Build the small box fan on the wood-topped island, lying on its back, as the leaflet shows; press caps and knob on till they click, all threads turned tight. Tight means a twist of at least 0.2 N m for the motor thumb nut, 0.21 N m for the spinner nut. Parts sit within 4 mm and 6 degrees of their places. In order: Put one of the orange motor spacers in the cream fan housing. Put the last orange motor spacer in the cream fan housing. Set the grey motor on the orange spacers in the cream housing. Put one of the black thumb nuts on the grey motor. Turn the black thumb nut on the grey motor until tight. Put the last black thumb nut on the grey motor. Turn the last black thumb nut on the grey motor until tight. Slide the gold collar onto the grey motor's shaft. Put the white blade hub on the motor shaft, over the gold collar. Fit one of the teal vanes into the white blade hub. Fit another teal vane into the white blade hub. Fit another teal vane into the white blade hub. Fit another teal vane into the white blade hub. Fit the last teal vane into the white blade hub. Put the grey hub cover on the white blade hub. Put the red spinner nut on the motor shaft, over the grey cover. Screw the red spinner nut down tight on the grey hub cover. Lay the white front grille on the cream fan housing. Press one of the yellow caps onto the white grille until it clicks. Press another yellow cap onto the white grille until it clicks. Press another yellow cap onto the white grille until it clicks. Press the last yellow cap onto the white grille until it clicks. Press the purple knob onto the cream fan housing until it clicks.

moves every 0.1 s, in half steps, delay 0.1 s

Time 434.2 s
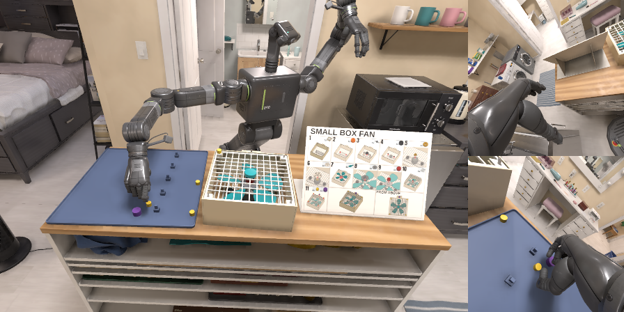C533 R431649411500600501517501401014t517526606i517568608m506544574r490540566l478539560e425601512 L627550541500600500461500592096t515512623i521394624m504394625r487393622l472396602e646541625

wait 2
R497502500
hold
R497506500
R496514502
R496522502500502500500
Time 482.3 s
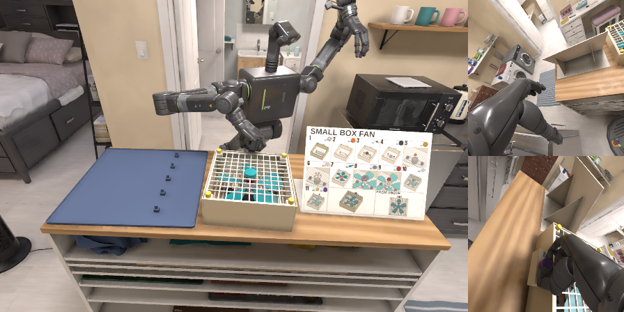C533 R523634465500600499593499464010t517528606i518563607m507545563r490543556l478542551e429601504 L627550540500600500461500592096t515512623i521394624m504394625r487393622l472396602e646541624

Rt500502499m500499504r500499504
Rm500499503r500499503l500499502
R497500500503498500500t501503499i501495498m500500502
hold
R497498500t501504498i501493497
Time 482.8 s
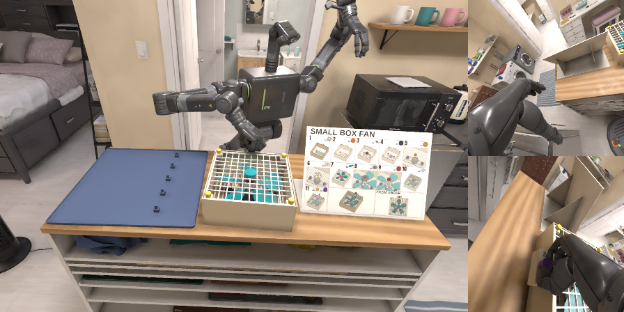C533 R523634465501600500594500465010t517529606i518564607m507544568r490541561l478540555e429601504 L627550541500600500461500592096t515512623i521394624m504394625r487393622l472396602e646541625

R497496500
Rt501506498i501492497m500500499r500500499
R497500500
Rt501507497i501491496l501500499
hold
Rt502508496i502490495m500500499r500501499l500501499
hold
Rt502510495i502489494m500500498r500501498l500501499
Rt501506497i501492496m500500499r500500499
Rt500502499i500498499m500500501r500499500
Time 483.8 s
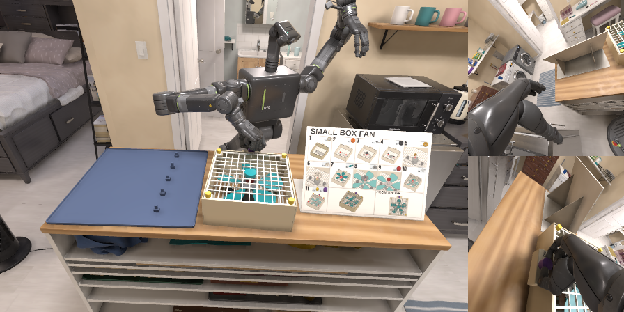C533 R523634465500600500594500465010t517529606i518564608m507544566r490542559l478541553e429601504 L627550541500600500461500592096t515512623i521394624m504394625r487393622l472396602e646541625

Rt500499500i500501500l500499501
Rt500498500r500500501
R498498499t500497501i500502501
R497498500500500500500t500496501i500504501
R496492499t499492500i498510500m500500502r500500502l501500501
R494474500t500490500i498512500m500500504l500500502
R489448501t500488501i498513501m500500505r500500502l500500503
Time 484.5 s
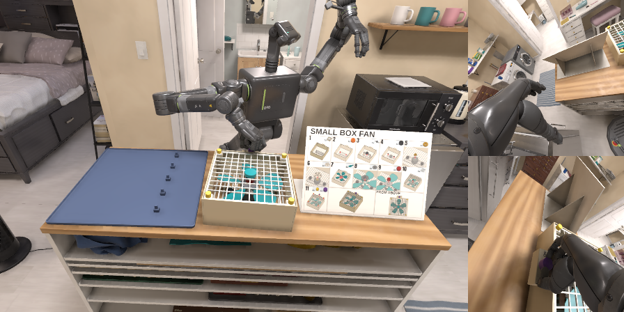C533 R523634465500600500594500465010t516529605i518564606m507544568r490541561l478540555e429601504 L627550541500600500461500592096t515512623i521394624m504394625r487393622l472396602e646541625

R473420506t501486501i498513501m500500504r500500502
R451404516t502484502i498514502r500500502
R423404521t501494500i499503501m500500502r500500502l500500502
R405418520t500504499i500496500r500500502
R408436517i501494500
